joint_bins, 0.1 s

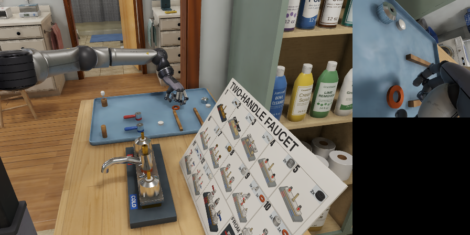R joints 78 27 -84 51 59 -74 60, 292 -637 903, -17 17 -97, -72 -69 0, 27, tips 13 12 91, 13 67 91, 5 37 63, -8 34 56. Torso joints 800. Base. Camera -715 -450 1438, 85 -16 -50, -19 -98 -1

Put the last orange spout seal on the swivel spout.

127 128 129 127 128 128 129 88 128 128 128 128 128 128 128 128 128 128 128 128 128 128 128 128
